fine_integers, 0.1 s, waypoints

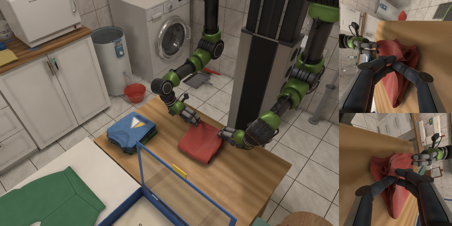R 327 -75 64, -19 85 -49, 17 52 84, 0, tips 0 -7 141, 12 7 143, -12 6 143. L 312 60 64, -5 -87 -49, -25 49 -84, 0, tips 0 3 140, 12 -6 144, -12 -7 144. Base. Camera 955 408 909, -49 -52 -70, -68 73 -5
32675,-7548,6447,-751,-25171,-14205,0,0,-720,14104,1152,708,14349,-1151,647,14295,31236,6033,6439,2858,-25663,14807,0,0,257,13984,1151,-643,14397,-1151,-672,14435,0,0,0

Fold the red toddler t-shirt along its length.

32146,-7591,5615,-147,-26318,-13350,0,0,1143,13036,1152,-895,13523,-1152,-854,13599,30681,5953,5512,2335,-26816,13882,0,0,-1420,12918,1152,985,13502,-1152,1105,13498,0,30,3
